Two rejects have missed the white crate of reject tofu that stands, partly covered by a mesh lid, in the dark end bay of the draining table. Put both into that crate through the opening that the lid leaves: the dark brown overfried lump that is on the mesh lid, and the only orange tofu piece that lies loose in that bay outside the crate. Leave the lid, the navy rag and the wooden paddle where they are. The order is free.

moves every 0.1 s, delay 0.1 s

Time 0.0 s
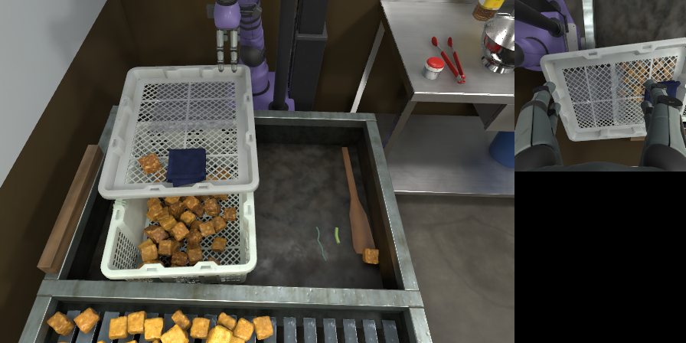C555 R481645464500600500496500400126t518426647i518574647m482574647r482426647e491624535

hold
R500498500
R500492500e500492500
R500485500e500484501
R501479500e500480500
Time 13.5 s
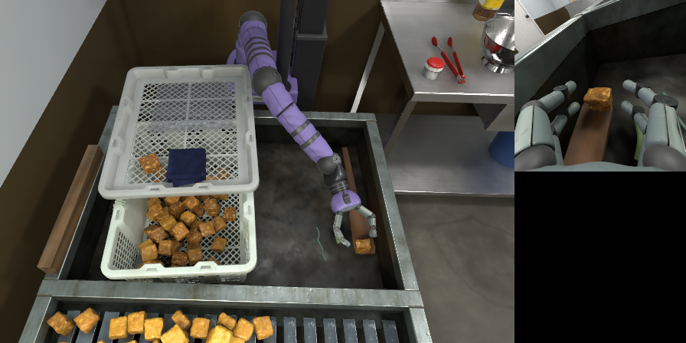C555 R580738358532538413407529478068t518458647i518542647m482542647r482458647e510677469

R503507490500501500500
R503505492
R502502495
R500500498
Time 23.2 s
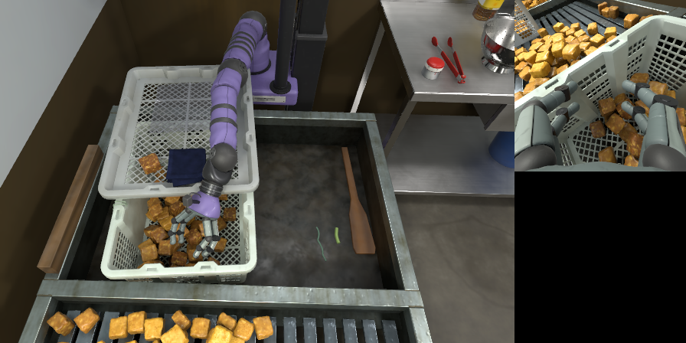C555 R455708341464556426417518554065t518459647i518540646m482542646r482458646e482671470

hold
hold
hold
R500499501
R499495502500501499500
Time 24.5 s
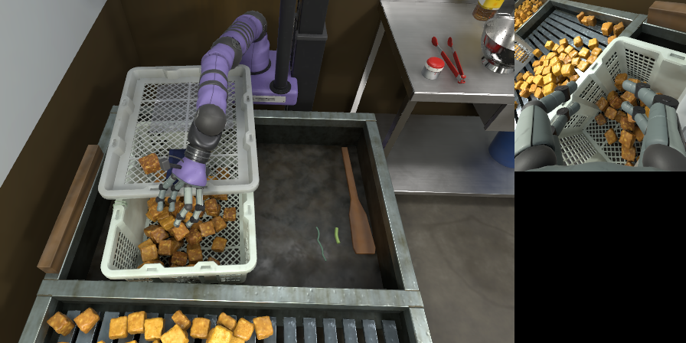C555 R448683353463567436436532570065t518459647i518541646m482542646r482459647e478655475

R484472530503513488500
R482476531503513488500
R483481530503512488500
R483484531503512488500
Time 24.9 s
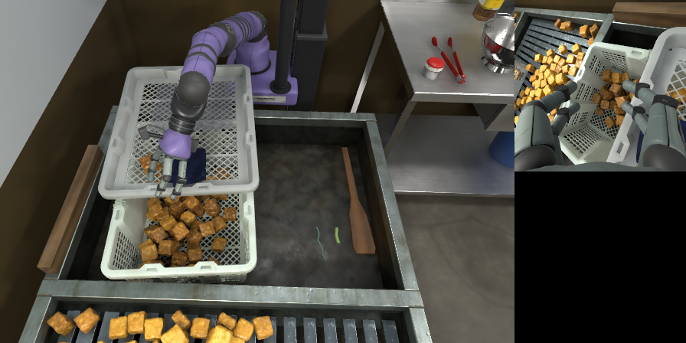C555 R441672367465576446458539582065t518459647i518541646m482542646r482459647e474646480

R482486531503513488500
R483490530503513488500
R483492530503513488500
R482495530504513488500
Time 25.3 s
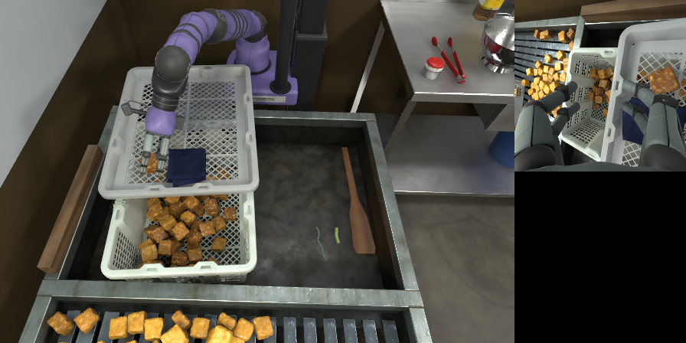C555 R433666380470584455482541589065t518459647i518541646m482542646r482459647e467639486

R483498529504513488500
R484502529504512488500
R484507528504512488500
R485513524504511489500
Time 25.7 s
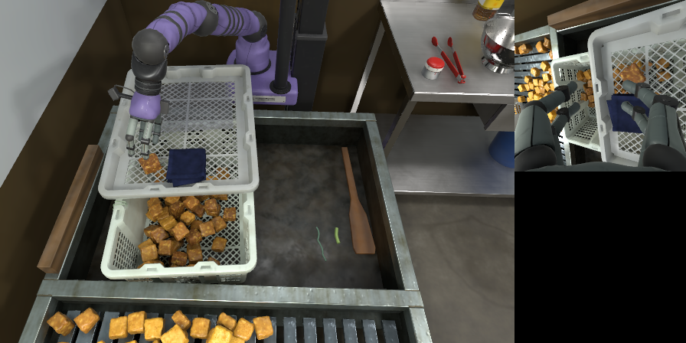C555 R426666394478591465507537593065t518459647i518541646m482542646r482459647e460636491

R488520519504509490500
R491526514503507493500
R496529507502504497500
R499523502501501499500
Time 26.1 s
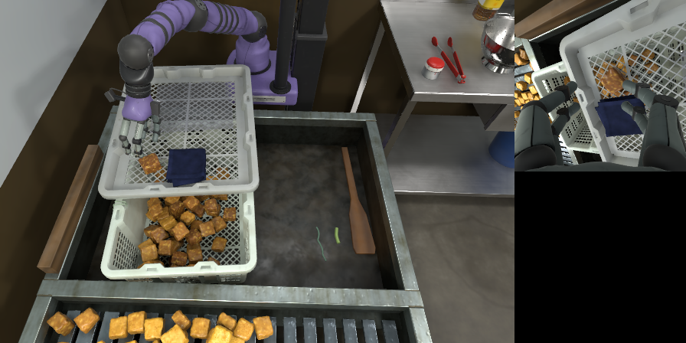C555 R421676401486595472523531592065t518459647i518541646m482542646r482459647e452636497

R501512500e498499503
hold
R500499501
R499499500
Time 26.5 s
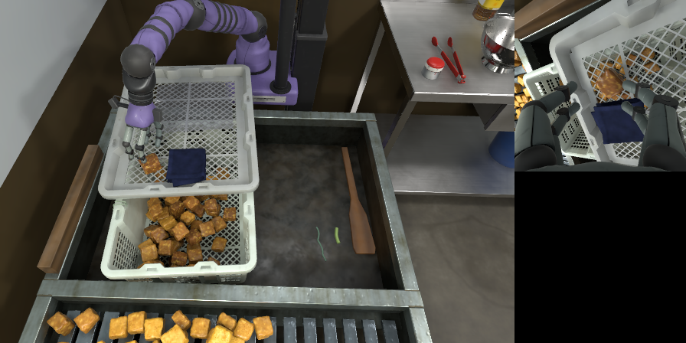C555 R422681401486595472523530592065t518459647i518541646m482542646r482459647e450636498

hold
hold
R500512500t500505500i500495500m500495500r500504500
R500524500t500510500i500490500m500490500r500510500
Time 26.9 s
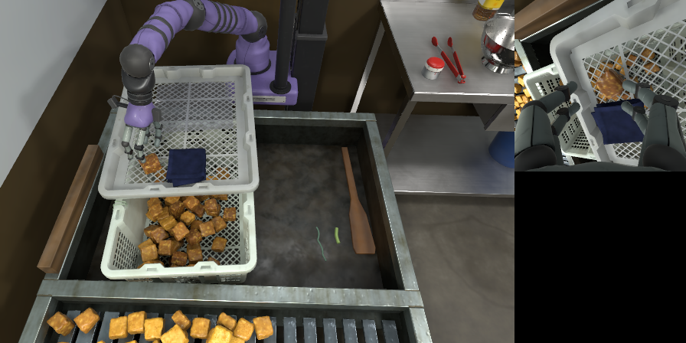C555 R421681401486595472523530592065t518459647i518541646m482542646r482459647e450636498

R500528500t500512500i500488500m500488500r500512500
R501524499t500512500i500488500m500488500r500512500
R501520499t500512500i500488500m500488500r500512500
R499515500t500505500i500494500m500489500r500511500
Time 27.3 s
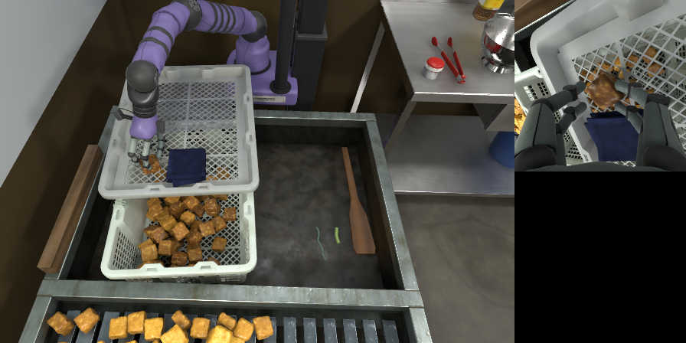C555 R422693401486595472523530592038t518474647i518528647m482528646r482471647e446637500

R499508501t500505500i500495500m500496500r500505500
Ri500496500m500496500r500504499
Rt500505499i500495499m500497499r500505498
R500502500t500505498i500495499m500495499r500507498
Ri500495499
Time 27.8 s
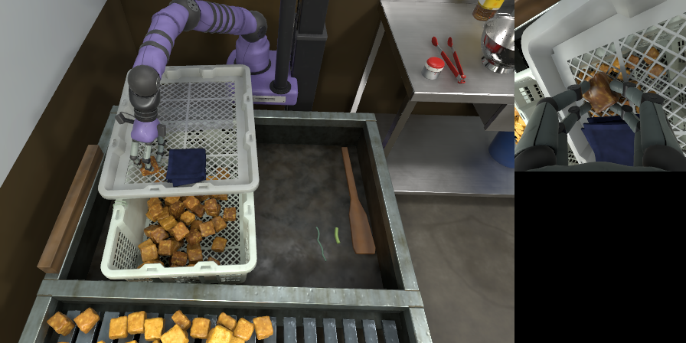C555 R421695401486595472523531592026t518479647i518521646m482522646r482478646e445638500

Rt500504499
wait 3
Rm500497499
hold
R500500500r500504499
R500492500t500503499
R501482499m500497500
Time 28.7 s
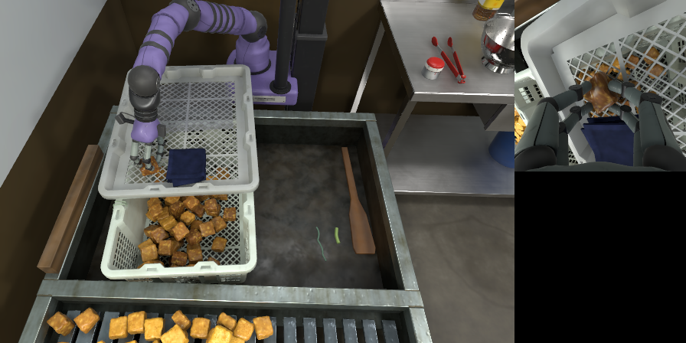C555 R421695401486595472523531592023t518480646i518519646m482520645r482480646e445638500

R502470497500498501500r500504499
R503464495499495503500t500502500i500497499
R507466489499491506500
R509472484499488508500m500496499r500505499
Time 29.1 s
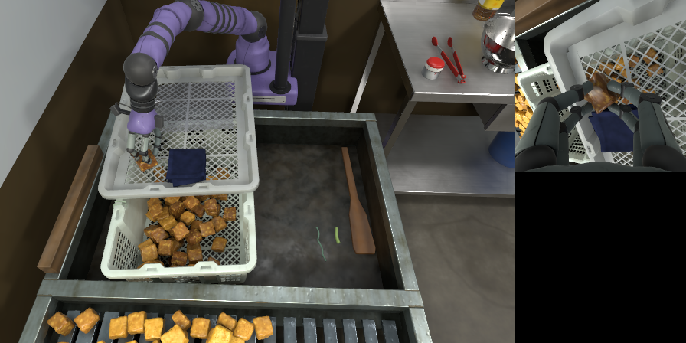C555 R422684400486595471519531593019t518483646i518518646m482519646r482481646e449636498

R512482480499486509500
R511491480499485509500m500498500r500503500
R511496479498485510500i500499500
R511499479498485510500m500499500r500502500
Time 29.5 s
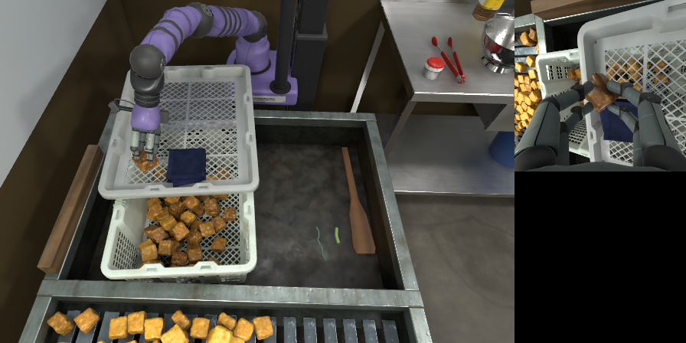C555 R426676392480592466496533594018t518484646i518518646m482519646r482482646e457639491

R512501479499486510500t500499500
R513504478499486510500i500499500
R513505478499485510500r500502499
R511506479499485509500i500500501m500499500
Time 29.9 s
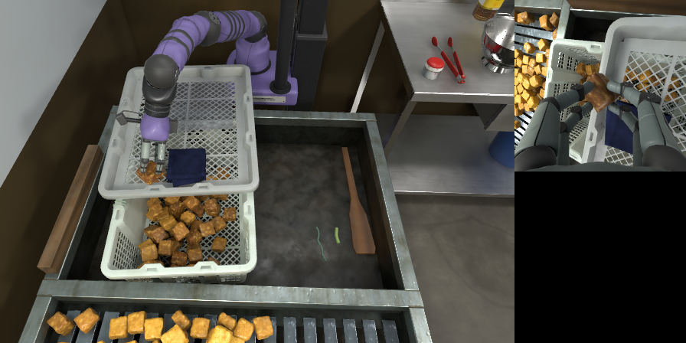C555 R431676382475588460470532590019t518483646i518518646m482520646r482481647e462642486

R514508477499486509500
R514509477499486510500t500498501i500501500m500500501r500500499
R513510478499485511500i500501500m500499500r500500499
R513511479499486510500r500501500
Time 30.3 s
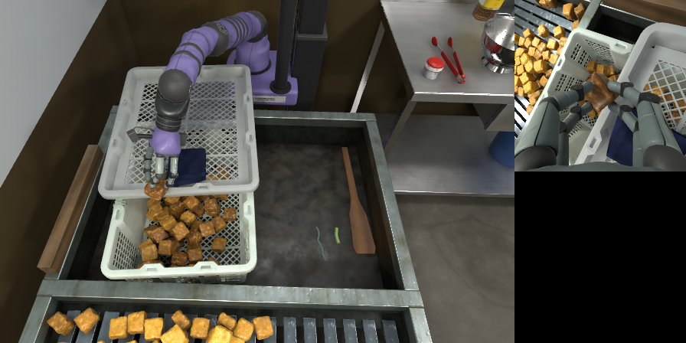C555 R437680371472583452444526579021t518482646i518519647m482521647r482480646e470649480

R513511480498486510500r500501500
R514513480499486510500
R511512483499487510500
R513513484499488509500
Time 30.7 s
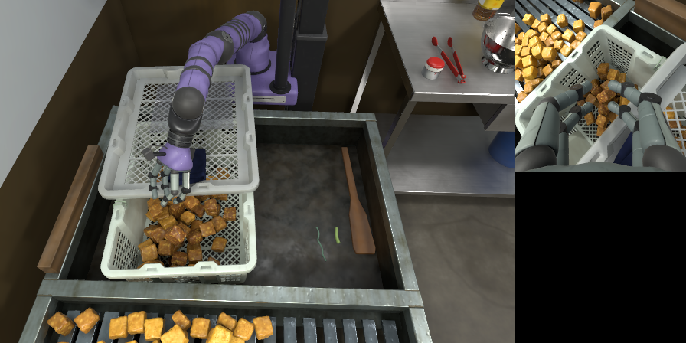C555 R442685363470579446427518566023t518481647i518520647m482519647r482480646e472653477

R510512487500489508500
R510512488500490507500
R508510490500492506500
R506508494500494505500
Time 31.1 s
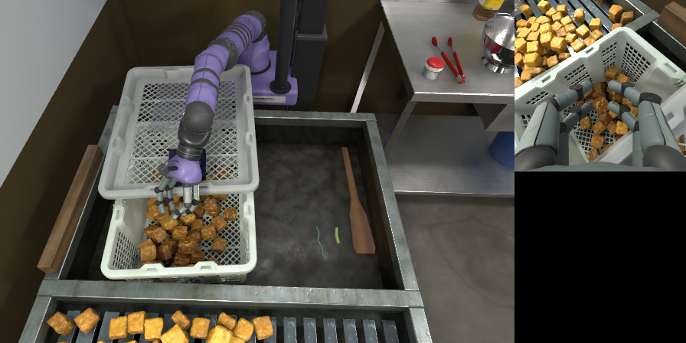C555 R447690356470575441415508552023t518481647i518520647m482519647r482480646e475657475

R504504496
hold
R501500500500499500500
hold
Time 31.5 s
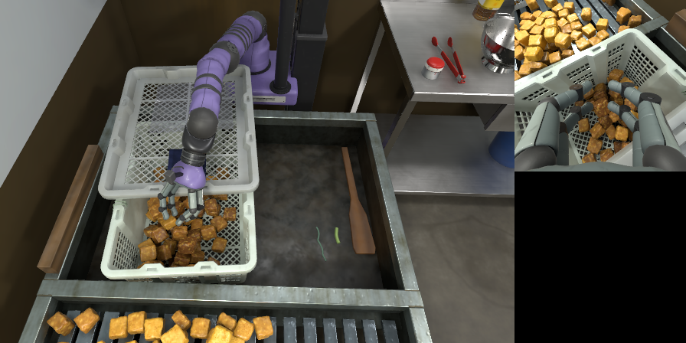C555 R449692354470574439412504547023t518481647i518520647m482519647r482480646e476658474

hold
R503489505t500497500i500502500m500502500r500498501
R506477510t500492500i500508500m500508500r500492501
R505468515t500487500i500513500m500514500r500487500
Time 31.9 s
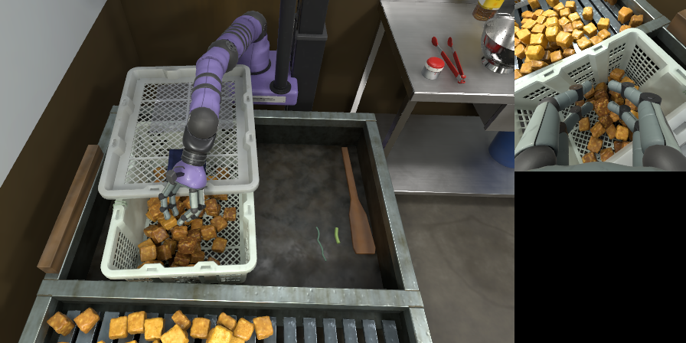C555 R450691355471574439411504546024t518480647i518520647m482519647r482480646e474656476

R506467516t500484500i500517500m500517500r500483500
R505466517t500484500i500517500m500517500r500483500
R505468515r500488500
R506473512
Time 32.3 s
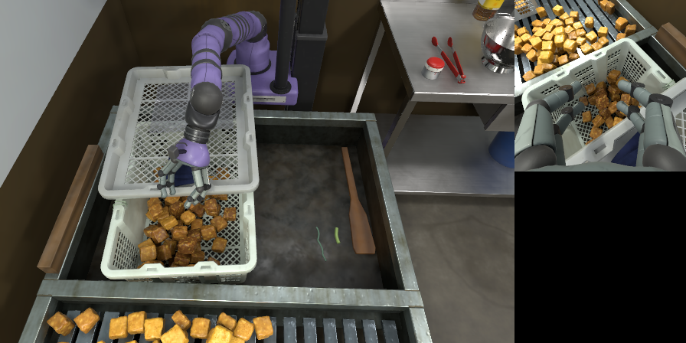C555 R452677362471573439412504547058t518463647i518537647m482536647r482463647e470643482

R506479510
R503488506
hold
R502500499
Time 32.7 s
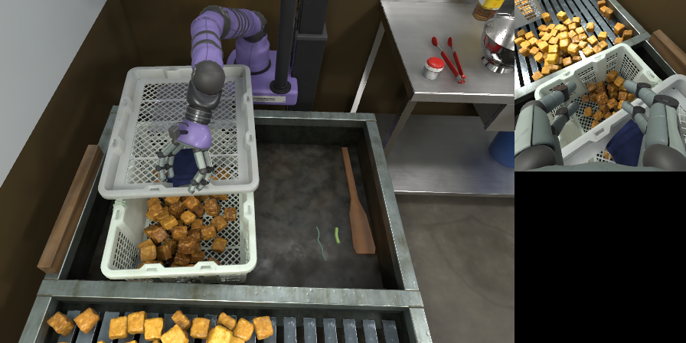C555 R454667366471573439412504547069t518458647i518543647m482542647r482457647e470637486

hold
R501500500
hold
hold
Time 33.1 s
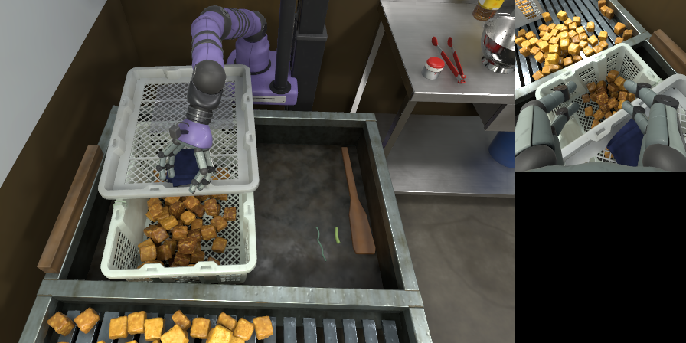C555 R454668366471574439412504547069t518458647i518543647m482543647r482457647e470637486

hold
hold
R500500500
R501500500
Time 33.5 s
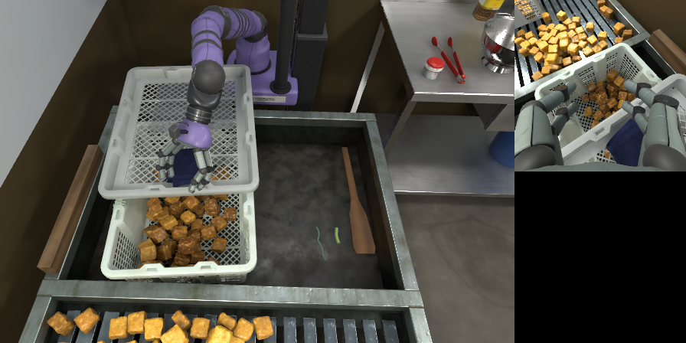C555 R454667366471574439412504547069t518458647i518543647m482543647r482457647e470637486

hold
hold
hold
hold
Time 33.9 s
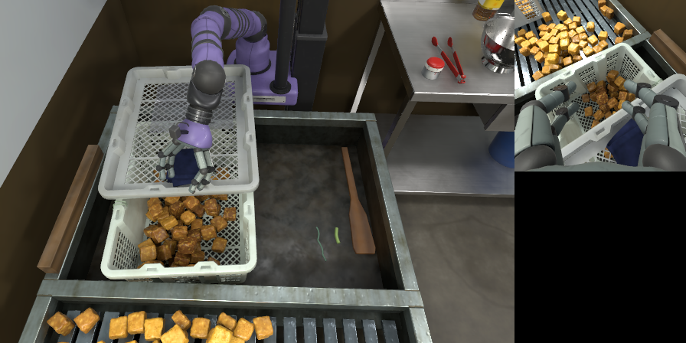C555 R454668366471574439412504547069t518458647i518543647m482543647r482457647e470637486

hold
hold
hold
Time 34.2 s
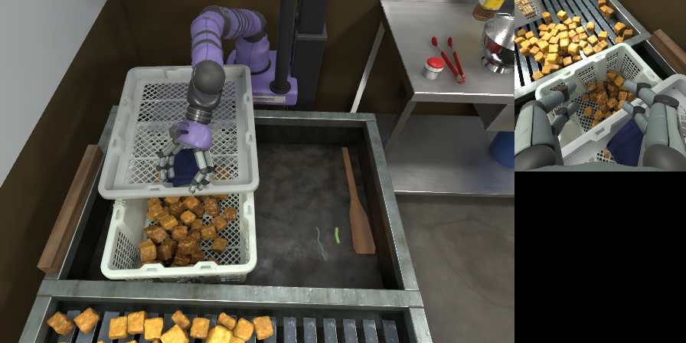C555 R454668366471574439412504547069t518458647i518543647m482543647r482457647e470637486

R501499500
R498499501
R497500501
hold
R499500500
done
